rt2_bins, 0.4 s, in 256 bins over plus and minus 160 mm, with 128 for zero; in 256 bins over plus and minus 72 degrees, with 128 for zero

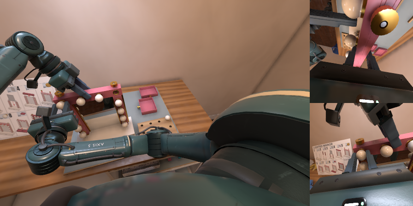R 549 57 286, 97 -21 -9, -22 -98 -1, 28. L 558 -42 298, -11 -42 -90, 96 -29 2, 32. Base. Head -35 44. Camera 94 -46 605, 59 -41 -69, -57 -82 0

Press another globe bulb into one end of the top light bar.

0 121 130 127 128 128 128 254 128 128 128 128 128 128 255 128 128 128 128 128
